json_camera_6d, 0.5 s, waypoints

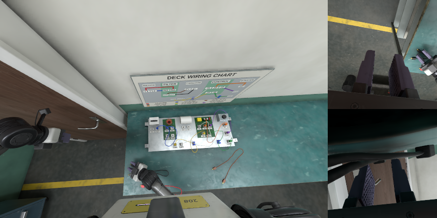R -212 381 731, -78 -13 62, -41 85 -33, 28. L -458 134 499, 0 36 93, 100 -6 2, 24. Base. Head -4 69. Camera 851, 0 -36 -93
{"right": {"position": [-0.212, 0.381, 0.731], "rotation": [0.482, 0.508, 0.714, -0.407, 0.852, -0.331], "gripper": 0.028}, "left": {"position": [-0.458, 0.134, 0.499], "rotation": [-0.066, -0.932, 0.358, 0.998, -0.062, 0.024], "gripper": 0.024}, "base": [0.000, 0.000, 0.000], "head": [-0.063, 1.201]}

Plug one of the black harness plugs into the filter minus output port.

{"right": {"position": [-0.213, 0.384, 0.742], "rotation": [0.482, 0.511, 0.712, -0.416, 0.849, -0.327], "gripper": 0.028}, "left": {"position": [-0.457, 0.133, 0.499], "rotation": [-0.066, -0.931, 0.358, 0.998, -0.062, 0.023], "gripper": 0.024}, "base": [0.000, 0.000, 0.000], "head": [-0.063, 1.201]}
